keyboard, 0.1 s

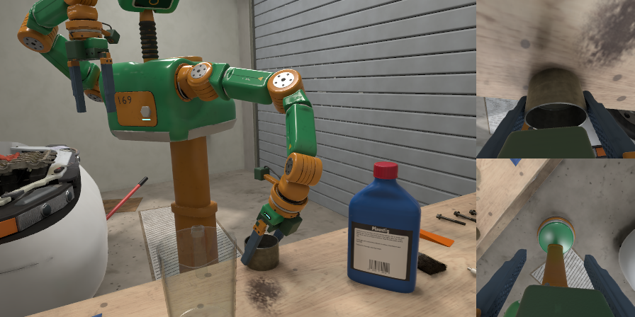R -309 43 759, 0 100 0, -89 0 45, 80. L 29 357 677, -34 87 37, -73 1 -68, 71. Camera 382, -1 22 98, 100 5 0

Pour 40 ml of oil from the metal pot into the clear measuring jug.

L> r6 s1 x10
